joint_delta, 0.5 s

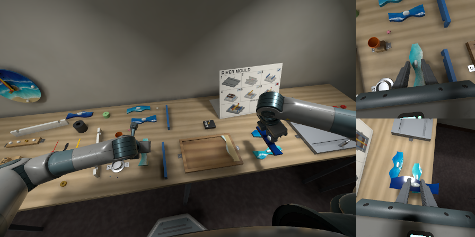R joints 49 71 -64 130 -126 113 143, 422 -502 149, 0 -50 -86, -100 0 0, 28. L joints 49 35 -80 129 -155 95 81, 513 113 57, 48 -3 -88, -8 -100 0, 34. Torso joints 828. Base. Camera 132 -14 700, 65 -10 -76, -16 -99 0

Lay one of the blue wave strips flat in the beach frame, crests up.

R500500500500500500500473 L482499491459471458488500 B500500500
